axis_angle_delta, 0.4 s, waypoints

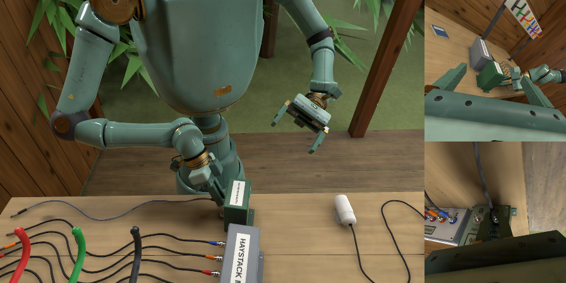R 381 -148 50, 50 19 -84, -74 61 -30, 14. L 394 74 194, 45 -89 -12, -79 -45 41, 110. Base. Camera 792 -362 694, -66 32 -68, 48 88 -5

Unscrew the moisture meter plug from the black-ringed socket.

right position: -0.2 0.1 -0.4; rotation: -0.63 -0.77 0.02 39.4; gripper: 0.0
left position: 0.0 -0.1 0.0; rotation: 0.77 0.39 0.51 0.1
base: 0.0 0.0 0.0
